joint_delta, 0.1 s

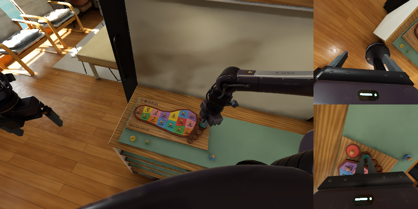R joints 92 73 -120 112 -63 -10 41, 374 -344 58, 0 0 -100, -100 7 0, 10. L joints 137 55 -136 115 -74 20 142, 435 287 256, 0 0 -100, 0 -100 0, 110. Torso joints 797. Base. Camera 125 -21 677, 56 -17 -81, -29 -96 0

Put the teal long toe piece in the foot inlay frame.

R496500500497505499497490 B500500500
